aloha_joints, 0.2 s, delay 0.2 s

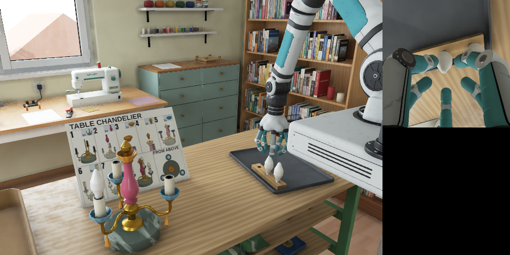R joints 9 39 120 1 21 -111, 492 -64 129, 0 1 -100, -20 98 0, 47, tips 0 -31 146, 30 -10 146, 18 26 147, -18 25 146, -30 -9 147. Torso joints 850. Base. Camera -332 748 628, 82 -46 -34, -49 -87 -1
[0.152, 0.687, 2.091, 0.020, 0.359, -1.938, 0.29, 0.000, -0.031, 0.146, 0.030, -0.010, 0.146, 0.018, 0.026, 0.147, -0.018, 0.025, 0.146, -0.030, -0.009, 0.147, 0.850, 0.000, 0.000, 0.000]

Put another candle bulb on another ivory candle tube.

[0.145, 0.704, 2.075, 0.019, 0.358, -1.931, 0.29, 0.000, -0.032, 0.146, 0.030, -0.010, 0.146, 0.019, 0.025, 0.147, -0.018, 0.025, 0.146, -0.030, -0.010, 0.147, 0.850, 0.000, 0.000, 0.001]
